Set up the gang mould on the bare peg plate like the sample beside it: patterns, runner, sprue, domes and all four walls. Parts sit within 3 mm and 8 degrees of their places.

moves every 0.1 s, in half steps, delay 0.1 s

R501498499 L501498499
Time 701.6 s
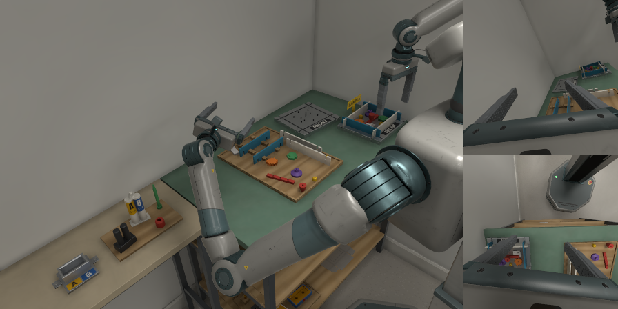C536 R629668542500600500416500445128e702559529 L487648521537507593588530462128e483703402

R501494499 L501494499
R501482499e497486503 L501482499e500484503
R501466499e497468503 L501466499e500466503
R501448499e497452503 L501446496e500450503
R501432496e499442499 L501432496e496438504
R501430496e499440499 L501428496e494436506
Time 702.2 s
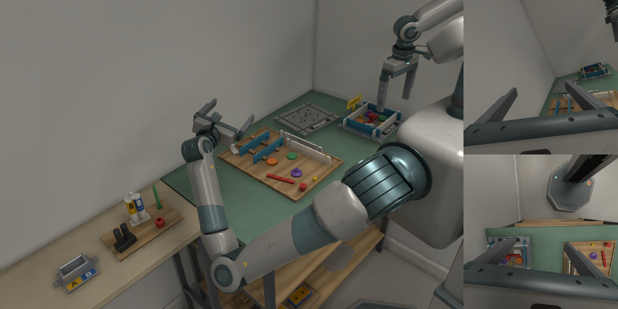C536 R629664543500600500416500445128e702555529 L487644521537507593588530462128e482699402

R501434499e497440500 L501432499e496438504
R501440499e496442504 L501440499e500442503
R501440499e497442503 L501440499e500440503
R501442499e496442504 L501440499e501442501
R501442499e496442504 L501440499e500442503
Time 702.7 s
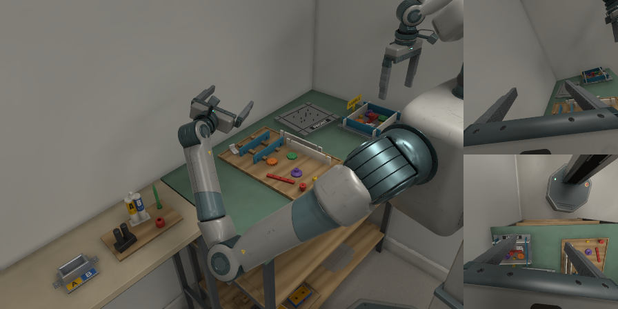C536 R629651542500600500416500445128e702543528 L487631521537507593588530462128e482687402

R501444499e494444506 L501444499e503444503
R501454499e492446509 L501454499e507450499
R501470499 L501470499
hold
hold
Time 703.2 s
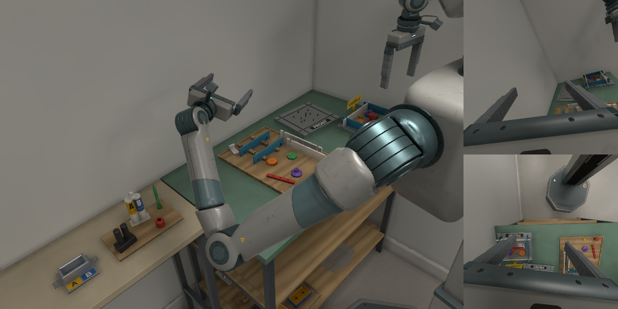C536 R629642543500600500416500445128e702532529 L487621521537507593588530462128e482676402

hold
hold
hold
B500500502
B500499509
B500498521
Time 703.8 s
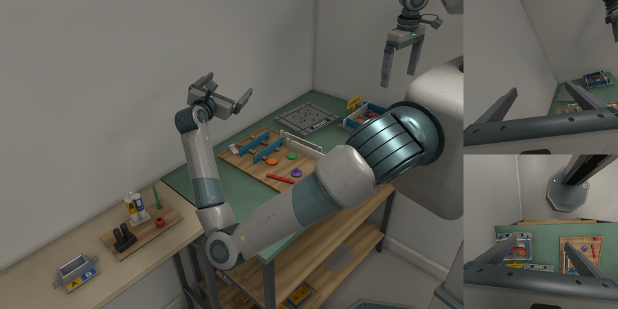C536 R629641542500600500416500445128e702532529 L486621521537507593588530463128e482676401

B500497533
B499497543
B499496552
L501498496 B500495561
B500494569
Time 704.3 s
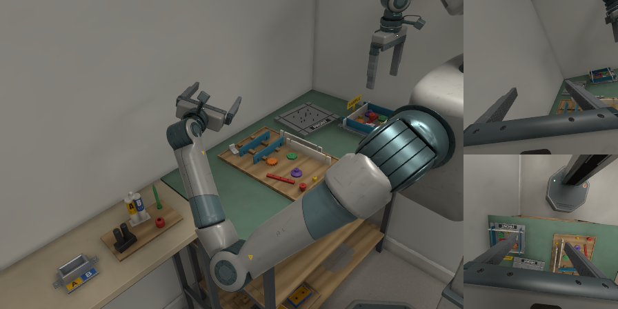C536 R613641543500600500424500435128e687532539 L475621503525507597592530474128e486676384

B499493574
B499493578
B500493580
B500493581
B500493579
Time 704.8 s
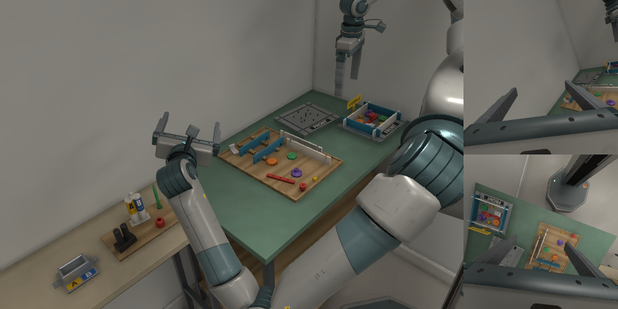C536 R581641538500600500444500417128e653532554 L459621462498507600595530500128e502676351

B500494576
B500495571
B499495565
B499495556
B499496547
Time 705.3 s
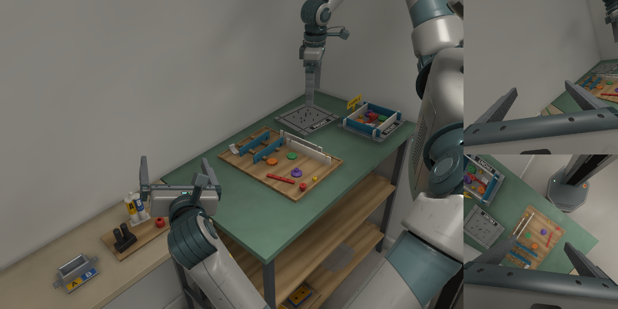C536 R551641524500600500469500405128e617532559 L454621418471507595592530526128e526676322

B500497537
B500498526
B500499513
hold
hold
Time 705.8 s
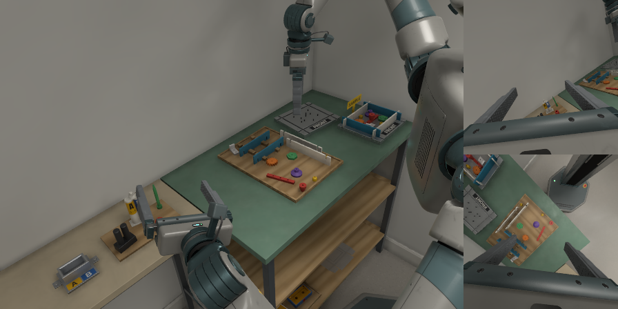C536 R539641515500600500481500402128e600532558 L456621398460507591588530537128e539676312

hold
hold
hold
R501502501500494500500e493512510
R501504504499488499500e490524518
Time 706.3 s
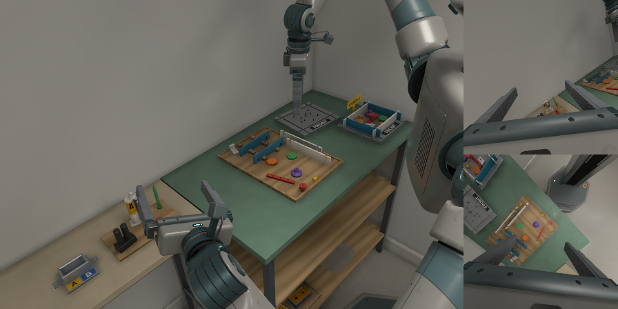C536 R540641515500600500481500402128e600532558 L456621398460507591588530537128e538676312

R500510508500476497500e487542533
R497514514499466496500e482546533
R494518517500458494500e478544528
R494520520500452494500
R496522518501448493500
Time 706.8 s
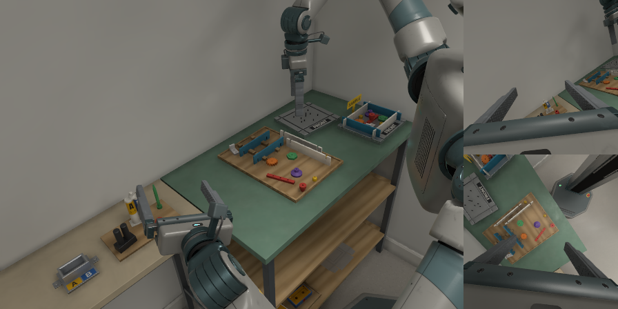C536 R539644517503600500500500400128e599538563 L456621398460507591588530537128e538676312

R496522518503448494500
R496522518503448494500
R496524518503448494500
R494524520503446494500
R494524520503446494500
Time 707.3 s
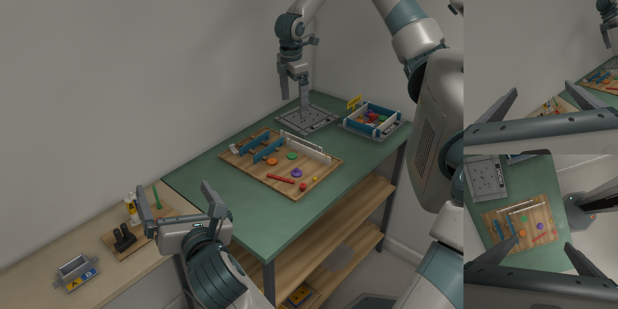C536 R537648521507600503534500406128e595543566 L456621398460507591588530537128e538676312

R494522520503448494500
R494522520503448494460
R494522520503448494460
R494522520504446496460
R496522521504446496460
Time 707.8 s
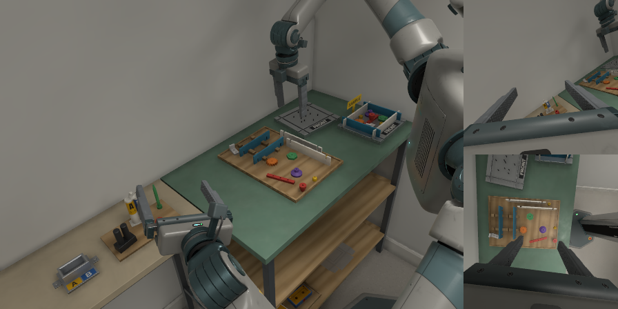C536 R536653525509599507565499424083e590547567 L456621398460507591588530537128e538676312

R497522520506448497467
R496524518507448496500
R496522518507448496500
R494522520507446496500
R494522520507446499500
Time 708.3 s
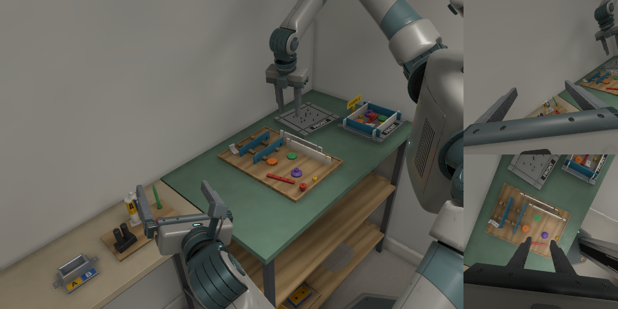C536 R535658529508599514588499452050e587550567 L456621398460507591588530537128e538676312

R494522520507448499500e489520509
R494524520506448500500e492520509
R494524520506448500500e493520510
R494522520506446500500e496518507
R496522518508446500500e497518509
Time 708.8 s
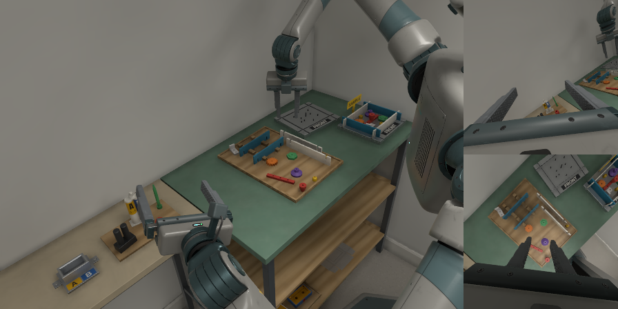C536 R533663533503598520599500486050e585553568 L456621398460507591588530537128e538676312

R496522518508446500500e499520510
R497522517507448501500e503518511
R497524517507448501500e506520514
R502524516506448503500e511520514
R503524514506448503500e516520515
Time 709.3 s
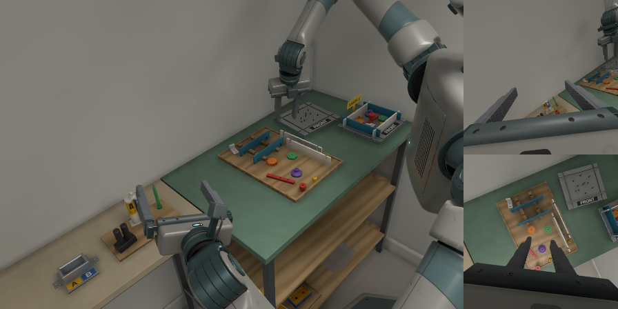C536 R532667536495597525598500522050e586556571 L456621398460507591588530537128e539676312

R504524513506448503500e518522518
R506524511506446503500e523524520
R506526511507446504500e526528522
R509526511507446504500e530530524
R509526511506448506500e535530524
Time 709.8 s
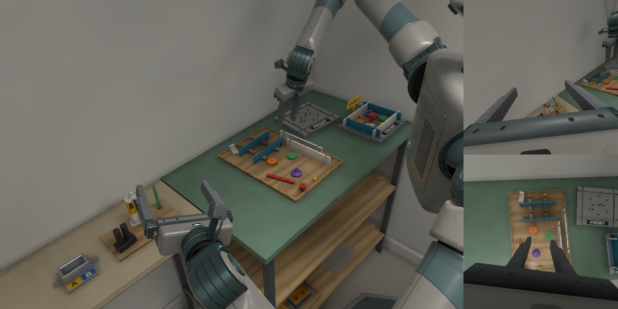C536 R532673539484596525584500555050e591561574 L456621398460507591588530537128e539676312

R510526510506448506500e540534525
R509526508504448504500e545538528
R509524508504448504500e550540527
R509524508503446506500e558540527
R509526508504446507500e560540525
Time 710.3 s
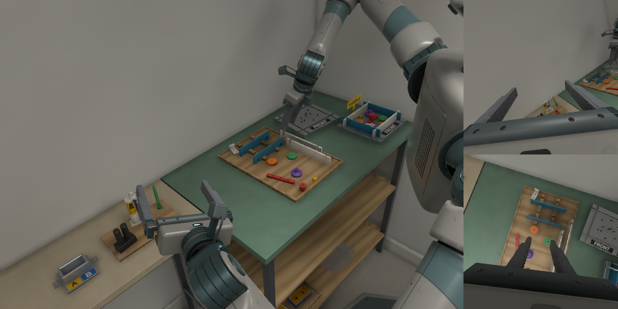C536 R534678541473594520560500580050e599568580 L456621398460507591588530537128e538676312

R509526508504446507500e562540525
R510526510504448507500
R507526510501448507500
R507526510501448507500
R507524510501448507500
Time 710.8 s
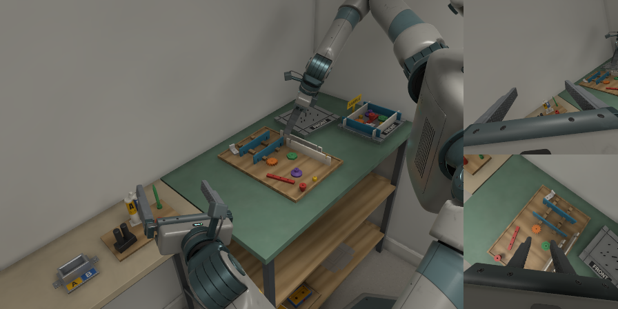C536 R535683543463592510527500596050e612576584 L456621398460507591588530537128e538676312

R510524510501448507500
R509524508501446507500
R510526510501446507500
R509524508500446508500e503468491
R510524510499448507500e484456487
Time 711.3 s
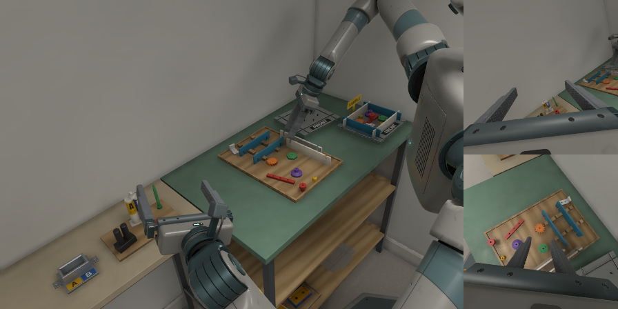C536 R536689545458591497492500600050e621578586 L456621398460507591588530537128e538676312

R510524510499448507500
R510524510499448507500
R509526511499448507500
R507528510497448506500
R506540508497448506500
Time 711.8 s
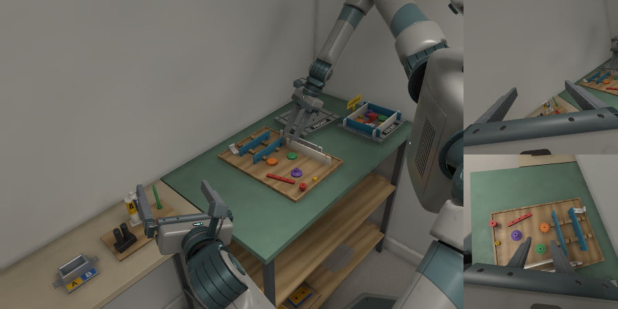C536 R538694547458588480458500591050e615568582 L456621399460507591588530537128e538676312

R507556507497452506500e398506484
R507576504496460504500e426552503
R509588503497472503500
R509570503499484501500
hold
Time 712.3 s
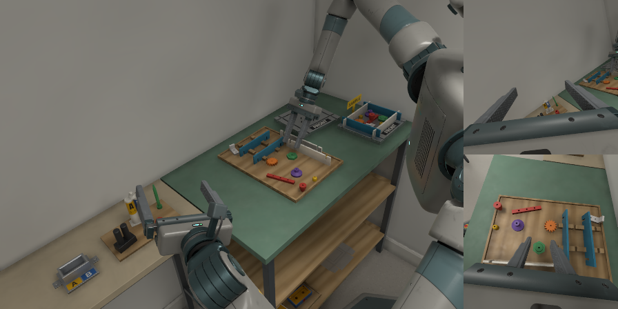C536 R538707549463587467434500575050e597569580 L456621398460507591588530537128e538676312

hold
R503502497
R503500497500500500500
hold
hold
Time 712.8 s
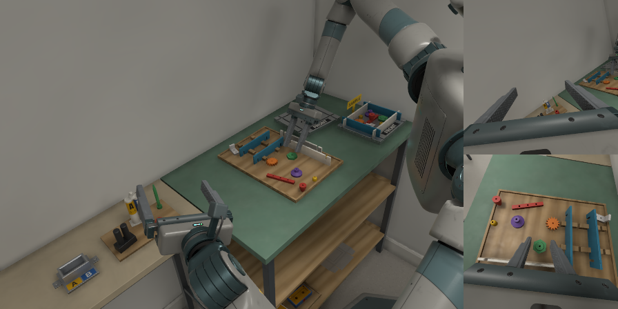C536 R539711549463587466433500574050e597574581 L456621398460507591588530537128e538676312

hold
hold
hold
R503496497
R501494496
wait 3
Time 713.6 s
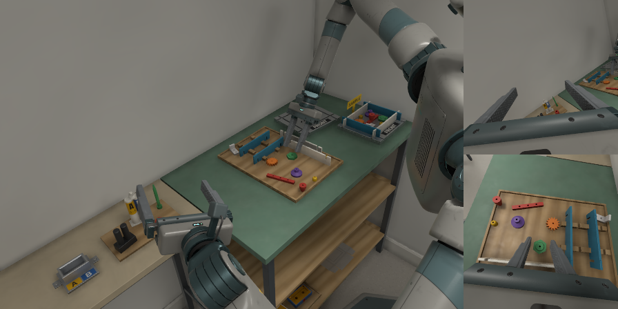C536 R539710549463587466433500574050e597574581 L456621398460507591588530537128e538676312

R501514499
R503526500
R503528500
hold
hold
hold
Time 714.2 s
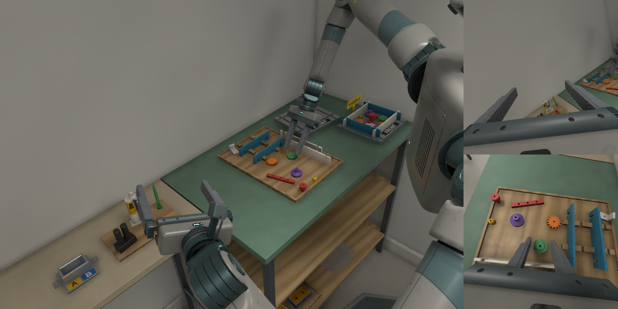C536 R539714549463587466433500574050e597578582 L456621399460507591588530537128e538676312

hold
R501510499500498500500
R501522499
R501528499
R501528499
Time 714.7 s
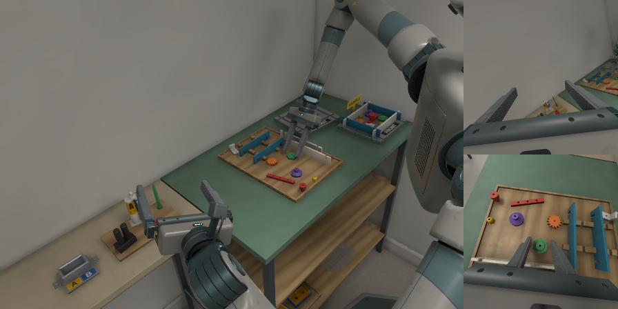C536 R539716549463587466432500574050e596579583 L456621398460507591588530537128e538676312

hold
R501508499
hold
R503498497501500501483
hold
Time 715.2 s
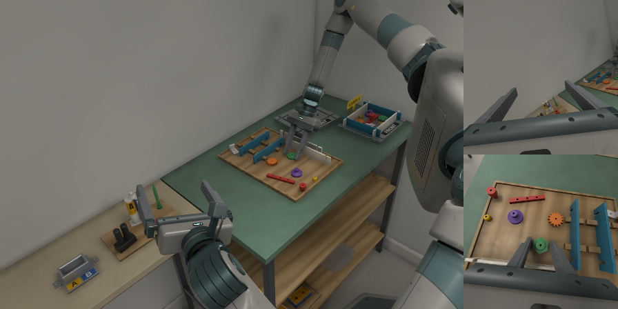C536 R539720549463587466432500574050e596583583 L456621398460507591588530537128e538676312

R501498499
R501498499500500500500
R501496499500500500494
R501482499
R503464500500502500500
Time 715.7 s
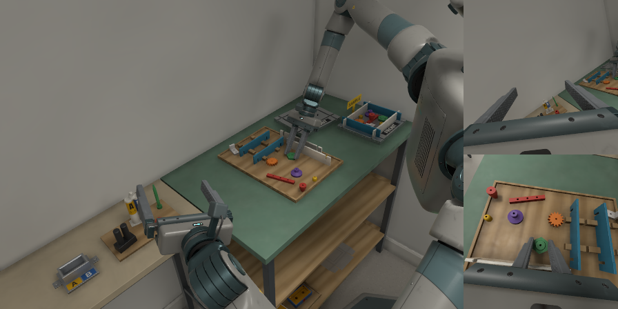C536 R539720549463587466432500574038e597584584 L456621398460507591588530537128e538676312

R507434510500508500500
R514410523500516500500
R524410544500528500500
R536426561500538500500
R543454573500546500500
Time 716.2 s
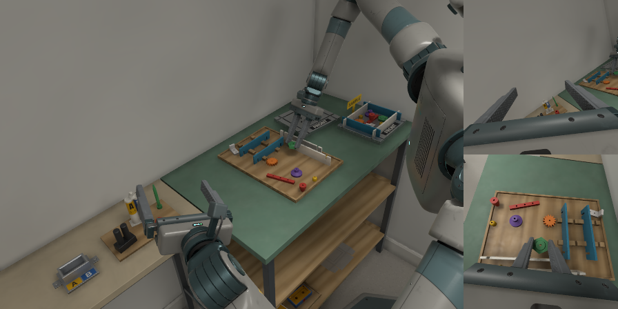C536 R541706553460587470440500580038e602572582 L456621398460507591588530537128e538676312

R544476578500550500500
R544490580500552500500
R544496580500552500500
R546498579500552500500
R546498579501552499500e603532504
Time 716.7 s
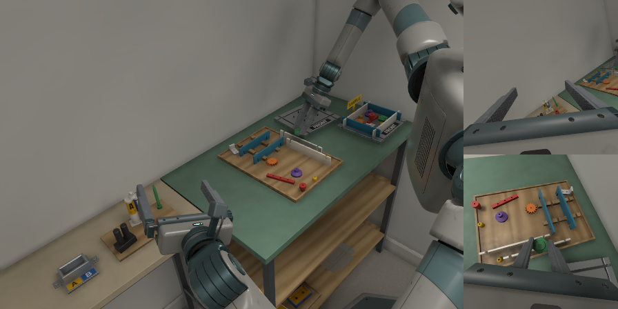C536 R549702569452586484469500595038e622570583 L456621399460507591588530537128e538676312

R544500578501552499500e599536502
R544500578500554500500
R544500578500554500500
R544500578500552500500
R544498580501552499500
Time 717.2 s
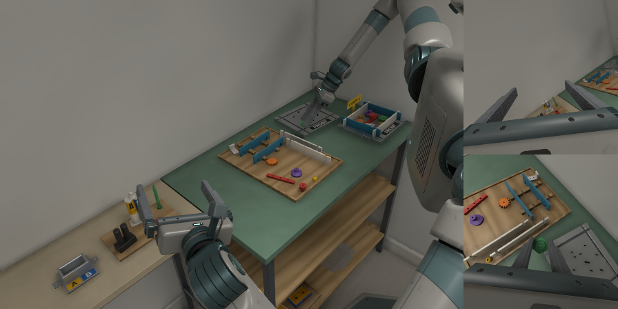C536 R557702585450586502504500600038e641576583 L456621399460507591588530537128e539676312

R544498580501552499500
R544498580501554499500
R544498580500554500500
R546498579500554500500
R546496582501552501500e524516496
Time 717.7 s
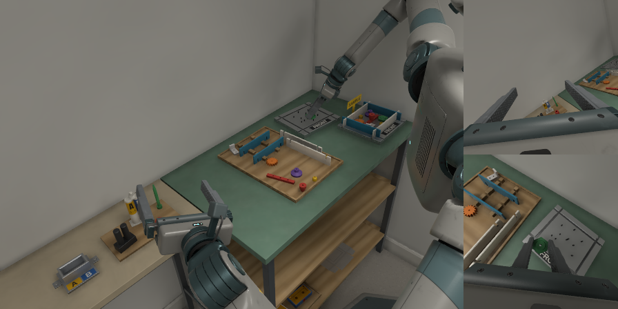C536 R565703600454587519539500592038e651579582 L456621399460507591588530537128e539676312

R546496582503552500500e520516497
R546496582503552500500e516518498
R546498579500552500500
R544506578500552500500
R537524568500544500500
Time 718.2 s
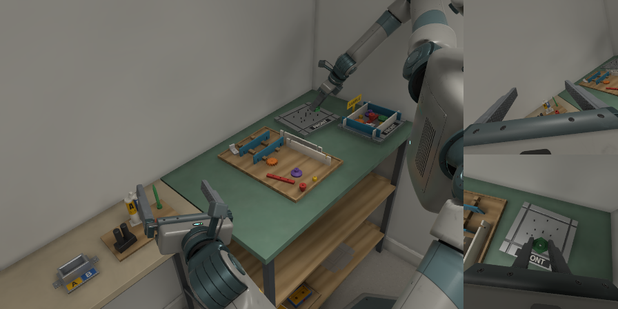C536 R574703617463587534568500573038e655581581 L456621399460507591588530537128e538676312

R531546554501536499500
R521556535501524499500
R513552518
R507536507
R503516500501502501500
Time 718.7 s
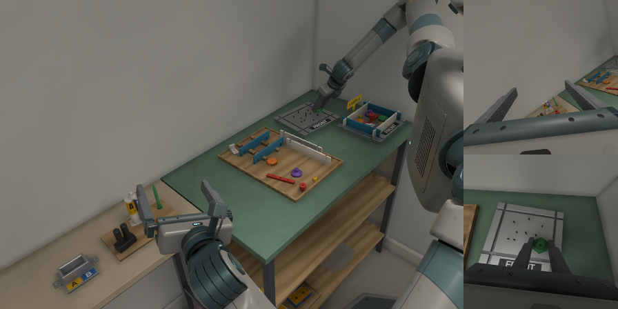C536 R579711626471587540581500558038e652588583 L456621399460507591588530537128e538676312

hold
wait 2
R501498499
hold
R500502497
R499506496
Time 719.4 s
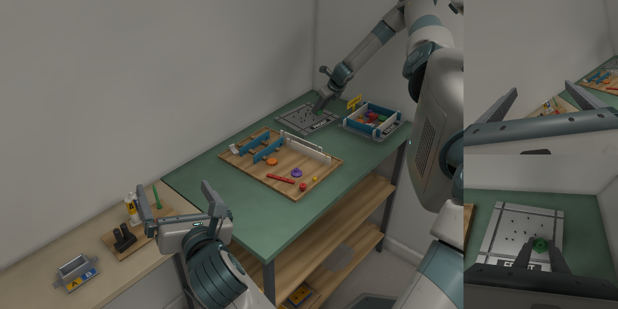C536 R579713626471587541582500558038e652589584 L456621399460507591588530537128e538676312

R499512496
R500514497
R500516497
R503516497
R501512499
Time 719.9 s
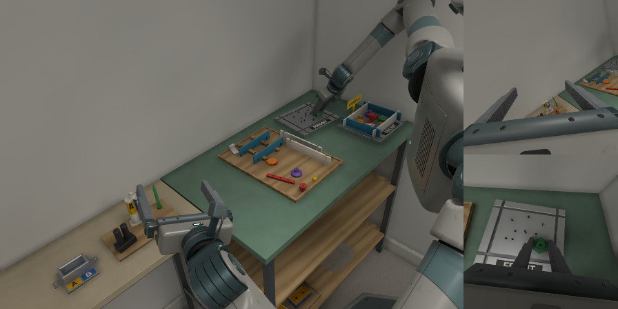C536 R578716625471587541582500558038e651591584 L456621399460507591588530537128e538676312

hold
hold
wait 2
R501500499500500500510
R501500499500500500509
hold
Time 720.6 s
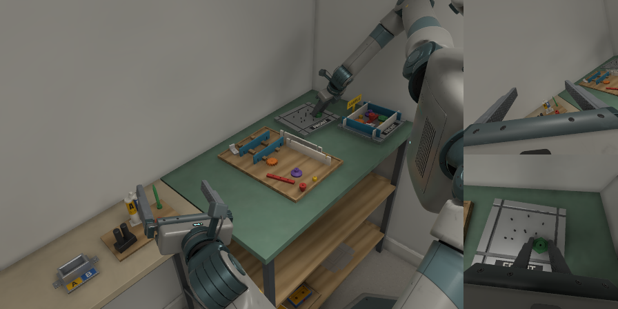C536 R578717625471587541582500558040e650592585 L456621398460507591588530537128e538676312

hold
R503488497
R501474496
R499450487501496501500
R493426470503490503500e530456484
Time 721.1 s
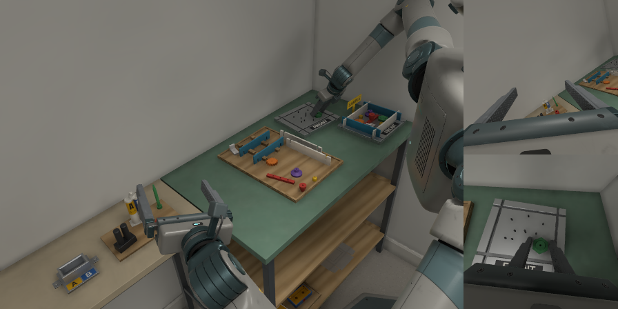C536 R578716625471587541582500558047e650592584 L456621399460507591588530537128e538676312

R481418442504480504500e535454481
R468430412509468506500e537466483
R460454387509458508500e530486487
R455476374510452510500e525504491
R451488370510450513482
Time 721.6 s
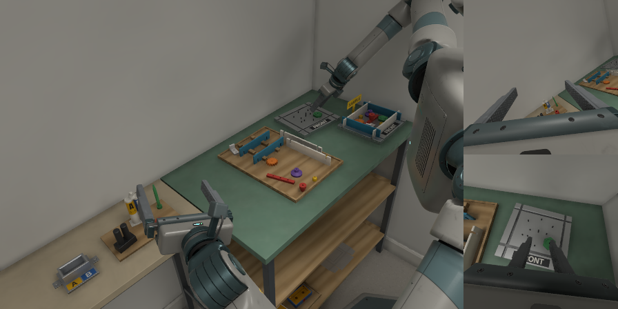C536 R574704614463584539572500569047e657584581 L456621398460507591588530537128e538676312

R451496367509450514500
R450498366507450516500
R451498365507450516500
R453496366507450516500
R453496366504450516500
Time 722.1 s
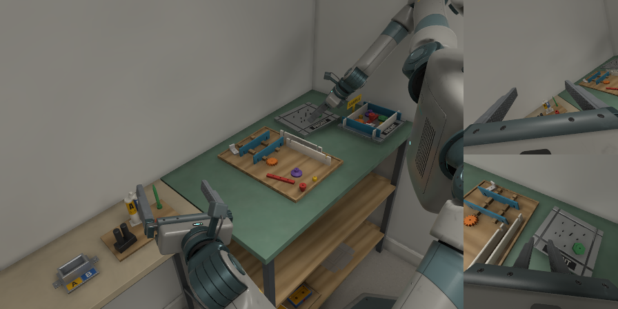C536 R565703589445578529546500589029e659588581 L456621399460507591588530537128e538676312

R453498366504450516500
R451498367502450516500e480538511
R451498367502450516500e479542513
R451498367502450516500
R453498366500450517500
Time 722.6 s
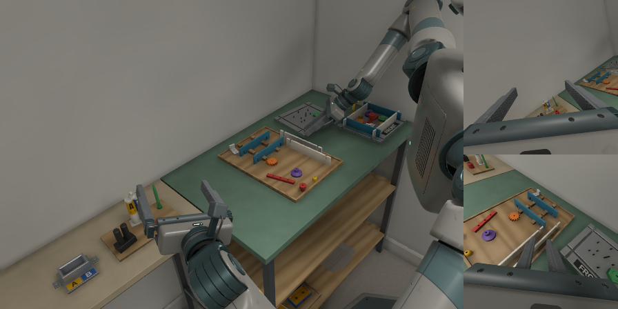C536 R555703564430571510514500599029e656595583 L456621398460507591588530537128e538676312

R453498366500450517500
R453498366497450517500
R454498367496450516500
R457506373496452516500
R460522384496456513500
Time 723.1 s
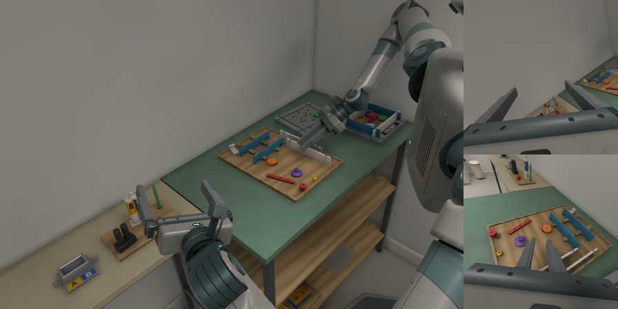C536 R545703538424563485481500598029e647603586 L456621398460507591588530537128e539676312

R470536408496464510500
R480544441
R491538469499488504500
R499524487
hold
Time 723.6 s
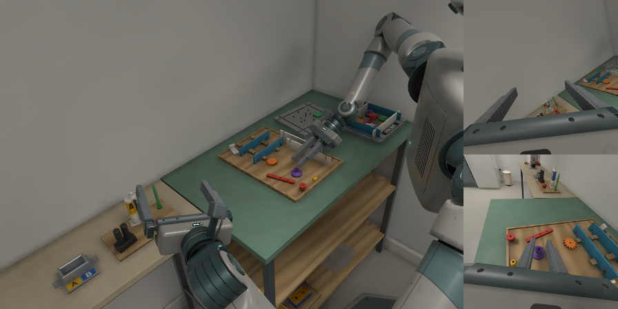C536 R539709522425558468460500592029e636613588 L456621399460507591588530537128e539676312

hold
hold
hold
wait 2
R500510500
R497520500
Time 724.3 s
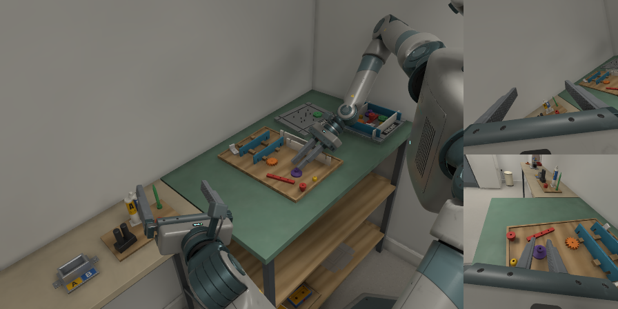C536 R539710522425557467460500591029e634614588 L456621398460507591588530537128e539676312

R497528500
R500526500
R501518501
R503508500
R501502499
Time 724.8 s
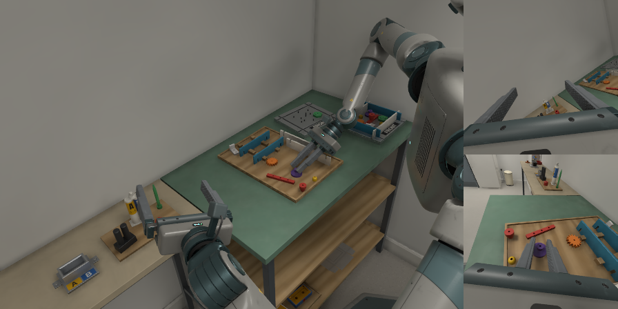C536 R539715522425557467460500591029e632617588 L456621398460507591588530537128e539676312

R501500499500500500484
hold
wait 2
R501496499500500500494
R501484499
R503466503
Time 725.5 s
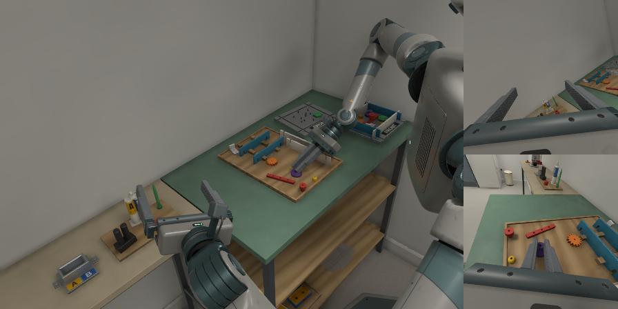C536 R539715522425557467460500591017e632617587 L456621398460507591588530537128e539676312

R506438514500504500500
R512418534500508500500
R520422568500516500500
R529438602500522500500
R536462626500526500500e586444484
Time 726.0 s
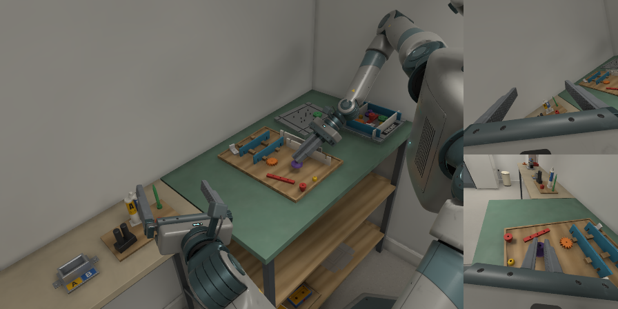C536 R540705527424558470463500593017e640609587 L456621398460507591588530537128e539676312

R539480640501528501500e582456480
R539492645501530501500e578470478
R542498648500532500500e571480477
R542500648500532500500
R543498650500532500500
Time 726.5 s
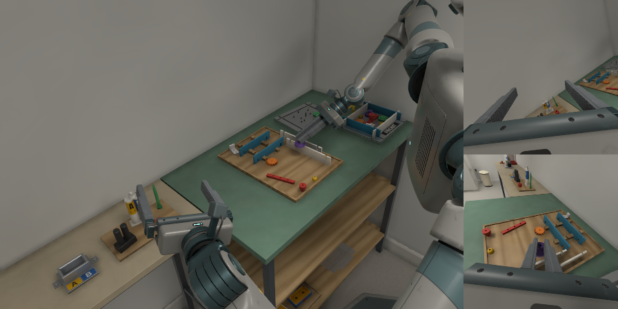C536 R546700553420558484481500598017e656600583 L456621398460507591588530537128e538676312

R543498650500532500500
R542498651500534500500
R542498651500534500500e540502483
R542498651501534501500e531506486
R543498652501532501500e525504489
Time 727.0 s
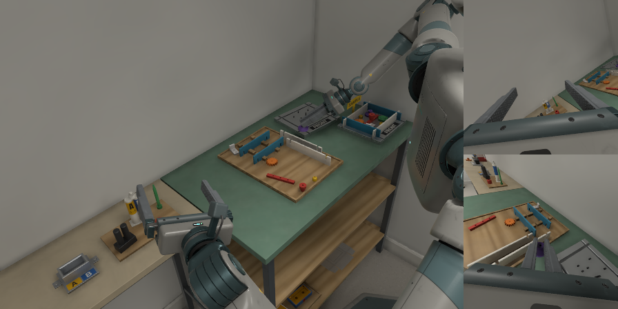C536 R554701582418558501502501600017e667599579 L456621398460507591588530537128e538676312

R545498651501532501500e516502493
R545498651500532500500
R545498651500534500500
R542496651501534499500
R542498648501532499500
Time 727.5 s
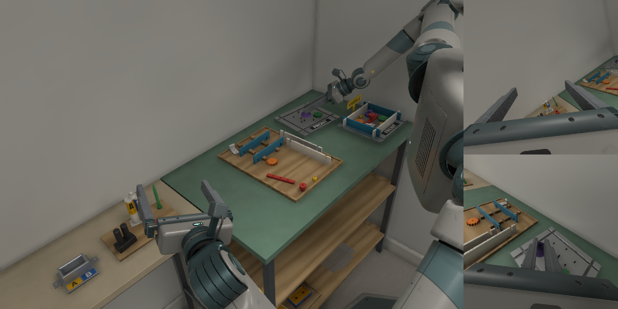C536 R562701611420557518523501597017e669599578 L456621399460507591588530537128e538676312

R538512633501528499500
R533528612501524501500e462522519
R522538578501518501500
R513540544
R507530518
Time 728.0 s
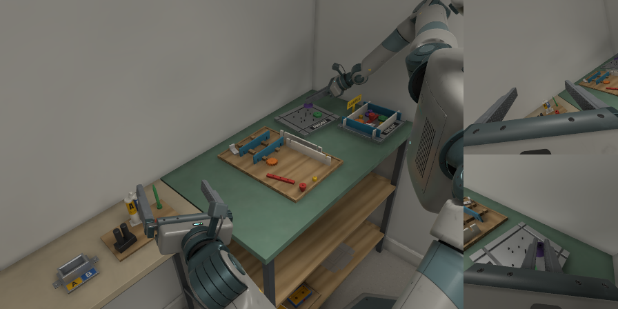C536 R568705635425557532540501592017e663601581 L456621399460507591588530537128e538676312

hold
hold
hold
hold
hold
